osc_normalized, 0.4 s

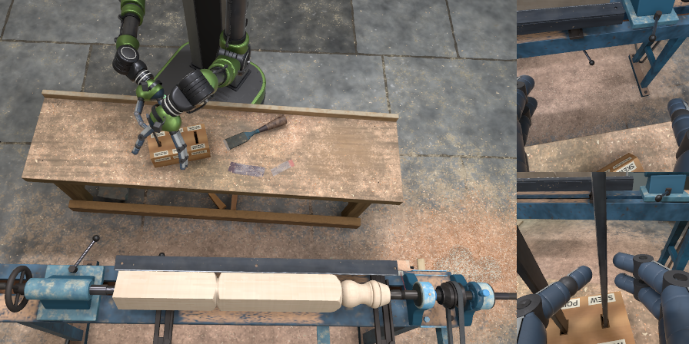R 450 121 209, 75 57 -33, 61 -79 5, 21, tips 0 -19 145, 12 18 146, -12 19 146. L 561 257 331, 68 18 -71, 26 -97 0, 126, tips 0 75 145, 12 -74 147, -12 -74 147. Base. Camera 861 705 1422, -35 -16 -92, -51 86 5

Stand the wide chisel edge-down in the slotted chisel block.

[-0.183, -0.132, 0.010, 0.000, 0.000, 0.000, 0.63, 0.000, 0.000, 0.000, 0.000, 0.000, 0.000, 0.000, 0.000, 0.000, 0.000, 0.000, 0.000, 0.000, 0.000, 0.000, -1.00, 0.000, 0.000, 0.000, 0.000, 0.000, 0.000, 0.000, 0.000, 0.000, 0.000, 0.000, 0.000]
